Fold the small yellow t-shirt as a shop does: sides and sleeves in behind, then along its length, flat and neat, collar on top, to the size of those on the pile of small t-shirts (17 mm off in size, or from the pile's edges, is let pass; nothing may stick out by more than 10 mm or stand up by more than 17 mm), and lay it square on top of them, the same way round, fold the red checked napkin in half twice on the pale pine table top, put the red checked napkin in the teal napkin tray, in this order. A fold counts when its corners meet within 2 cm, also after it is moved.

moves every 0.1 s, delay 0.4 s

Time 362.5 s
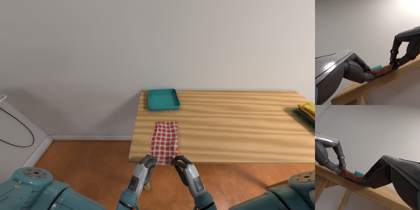C543 R519624300451552570501420560000t511537625i517549625m504550626e606587266 L497624300551553568499579439000t514461625i520450626m504450625e406593271 E500543

R501488508491500500500 L500487509491501500500
R501488508490501500500 L500488509491501500500
R501489509489501500500e505486509 L501488510489501500500
R502489510489501501500 L501489511488501500500
R502490512488501501500 L501489511488501501500
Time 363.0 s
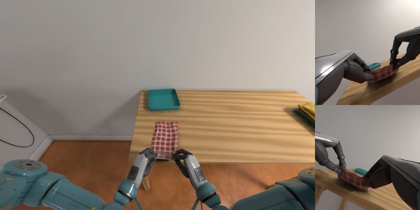C543 R519618303452563561502431572000t511537625i517549625m504550626e610582267 L497618303551563559498569428000t514461625i520449626m504450625e403588275 E500543

R502490512488501500500 L501489511489501501500
R501489511488501500500 L501490512489501501500e497481513
R501490511488501500500 L501490512488501500500e497479514
R502490511488501501500 L501490512488501500500
R502491512488501501500 L501490512488501501500
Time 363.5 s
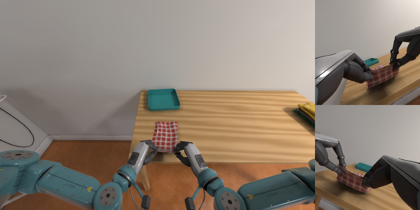C543 R520613308452573548504447585000t512537625i517549625m504550626e613574271 L498612308552574544496553415000t514461625i520449626m504450625e400581280 E500543

R501492513488501500500 L501492513488501501500
R501494513488501500500 L501494514488501501500
R502496514488501501500e501481508 L501496515488501501500
R502497514488501501500e501480508 L501496515488501501500
R502496515488501501500 L502496515488500501500
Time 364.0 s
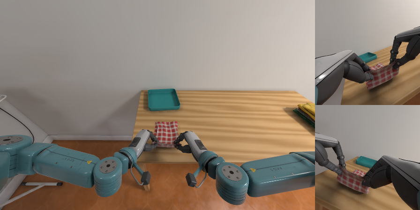C543 R520608313452581532506467594000t512537625i517549625m504550626e615565276 L498608314552582526494534406000t514461625i520449626m504450625e399571286 E500543

R502496514488500500500 L501496515488500501500
R502496514488500500500 L501496515488501501500
R502496513489501501500 L501496514488501500500
R501498508493501501500 L501497509493500500500
Le501493503
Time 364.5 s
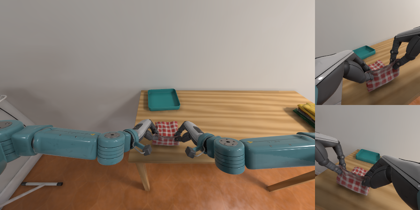C543 R521606320451586512507490599000t512537625i517549625m504550626e615556280 L499606322550586506493511401000t514461625i520449626m504450625e400562291 E500543

R500500500
L500500500500500500500
hold
hold
R501502505496499500500 L500502505496500501500
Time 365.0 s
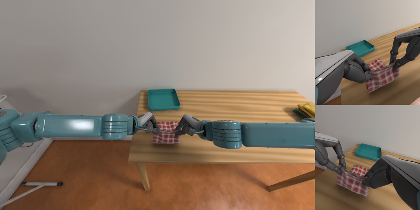C543 R522605324450587504508501600000t512537625i517549625m504550626e614552281 L500605325550587496492500400000t514461625i520449626m504450625e401557293 E500543

R501504510491499500500 L500504510491500501500
R501505513489500501500 L501505512489500501500
R501505513490500501500 L501505512489499501500
R502505513490499501500 L501505512490499501500
R502505513490499501500 L501505512490500500500
R501505512490499501500e492491509 L501505512490500500500
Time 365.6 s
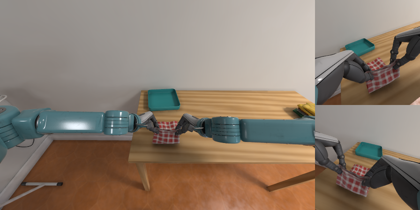C543 R522606326450587496508508599000t512537625i517549625m504550626e613550283 L500606327549586489492492401000t514461625i520449626m504450625e403555295 E500543

R501505512490500500500 L501506512490499501500
R502505513489500500500 L501506512490499501500
R502506512489500501500 L501506512489500501500
R502506512490499501500 L501506512489500501500
R501507513490499500500 L501507513490499501500
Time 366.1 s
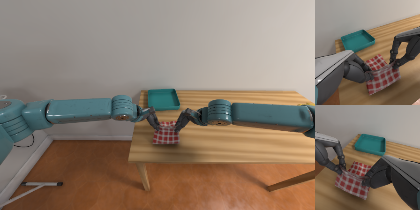C543 R522609332448583480506527596000t512537625i517549625m504550626e610546287 L501608333548583473493473404000t514461625i520449626m504450625e407553298 E500543

R501508513489500500500 L501509513490499501500
R501508513489500500500 L501509513489499500500
R502508512489499501500 L501509512489499500500
R501508512490499501500 L501509512490499501500
R501509513490500500500 L501508513490500501500
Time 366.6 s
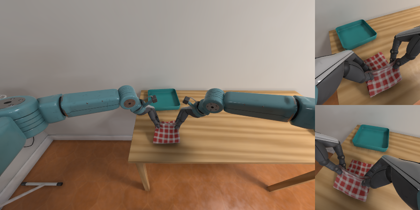C543 R523612338448578464505545589000t512537625i517549625m504550626e604547291 L501611339547577458495455411000t514461625i520449626m504450625e415554300 E500543

R501508513490500500500 L501508513490500501500
R501508511492500500500 L501509511492499501500
R501508509494500500500 L501508509495499500500
R501507508495500500500 L500508508496500500500
R501507508496500500500 L500509509496500501500
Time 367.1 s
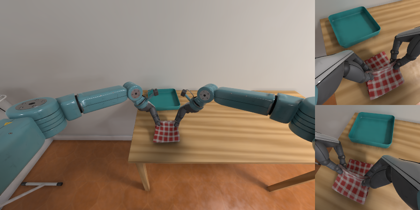C543 R524616344448568449504561579000t512537625i517549625m504550626e595551296 L502616345547568444496438422000t514461625i520449626m504450625e426557303 E500543

R501508509496500500500 L501509509495500501500
R501508508496500500500 L501508508496500500500
R501504505497500500500 L500505505498500500500
hold
R500500500
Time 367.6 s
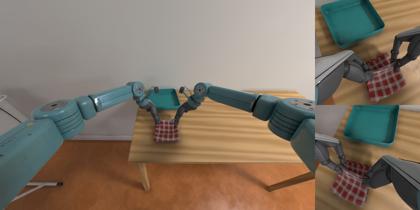C543 R524619348447562442503569572000t512537625i517549625m504550626e587555299 L502620350547562437497430428000t515461625i520449626m504450625e438559303 E500543

hold
hold
R500501502 L500501501499500500500
R500502503 L500502501499499500500
R500502503499499500500 L500502501499499500500
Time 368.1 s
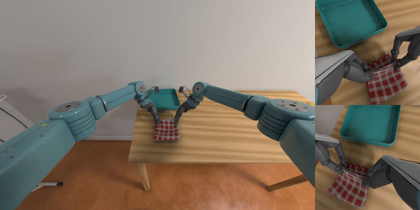C543 R524621350447560440503572569000t512537625i517549625m504550626e584556300 L502622351547560436497428430000t515461625i520449626m504450625e442560303 E500543

R499502503 L499502502
R499502504 L499502502
R500502504 L500503502499499500500
R500502504 L500502502
R499502503499499500500 L500502501
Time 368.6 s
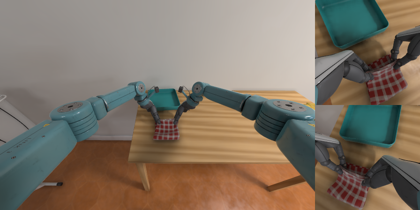C543 R524622351448560439502573569000t512537625i517549625m504550626e581557301 L502622352548560435497427431000t515461625i520449626m504450625e445560303 E500543

R499501502
L500501500
hold
hold
hold
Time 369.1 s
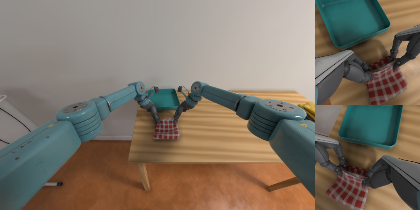C543 R524623353449559438502573568000t512537625i517549625m504550626e577558301 L502623352548559435498427432000t515461625i520449626m504450625e447560303 E500543

R500499500t505521492i502488495m500494496 Lt502481493i500513495m500503498
R500498501501501500500t504508496i503499499m500504498 L500499501t501494497i501501499m500494500
R500498501t504493499i502514501m500517501 Lt501509499i501488500m500486501
Rt503487500i502517500m501514500 L500498501t500514500i499483500m500483501
R500498500t502485500i502518499m500514500 L499498501501500500500t500516500i499482499m500486501
Rt500491500i502509499 Lt500509500i500491499m500493500
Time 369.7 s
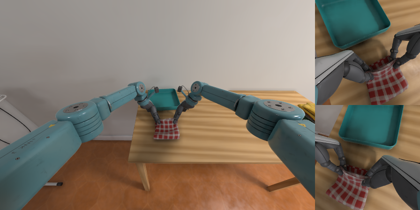C543 R524622353448559438502573568000t512538625i518551626m504550626e578557301 L502623353548559435498427432000t515461625i522449626m504449624e448560303 E500543

R500498501501500500500t500497500i501503500 L499499500t500503500m500495500
R501499501 Li500501500
R501498501 L500499501
L500499501m500497501
L500499501501500500500
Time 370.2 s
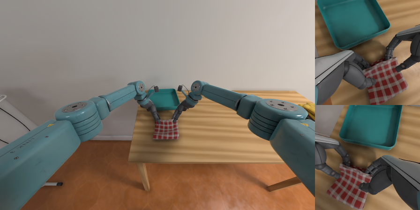C543 R524621354448560439502572569029t515525624i521569625m504568625e578557301 L502622353548560436498427431028t515475624i521431625m504433625e447560303 E500543

hold
L500500500
hold
Lm501499500
Lm501500500
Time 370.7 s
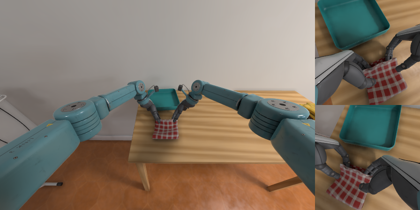C543 R524621354448560439502572569029t515525625i521569625m504568625e579557301 L502622353548560436498428431029t515475625i521432625m504431625e446560303 E500543

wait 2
R501500502502500500500 L499500502501500500500m499501500
R501499504504500500500 L499500504503500500500
R502499506505500500500 L499499505505500500500
R502500506505500500500 L498499505505500499500
R502500506505500500500 L498500506505500499500
R503500505505500500500 L498500506505499500500
R503499505506500500500 L499499506506499500500
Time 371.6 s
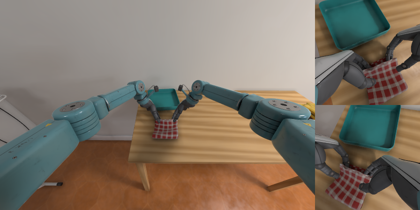C543 R524621355448562442502569572029t515525625i521569625m504568625e580556301 L502622354548562438498430429029t515475625i521432625m504431625e444560303 E500543

R503499506507500500500e509495498 L497498506507500500500e486496501
R502498506508500500500e509494498 L497498506508500500500e485495501
R503498507508500500500 L497498506508500500500
R503498506508500500500 L498499506508500499500
R503498506509500500500 L497498506508500499500
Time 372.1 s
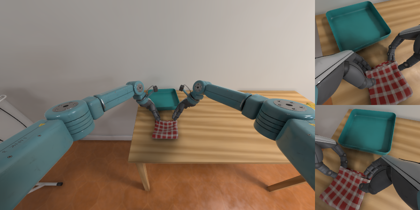C543 R526621358448568448502562579029t515525625i521569625m504568625e583555300 L501622358549568445498438422029t515475625i521432625m504431625e439559303 E500543

R503492504511500500500 L497492504511500500500
R504486501513500500500 L496486502513500500500
R504483499514500500500 L496483500514500500500
R504483499514500499500 L496483499514500500500
R507485493512499497500 L495484495512501502500
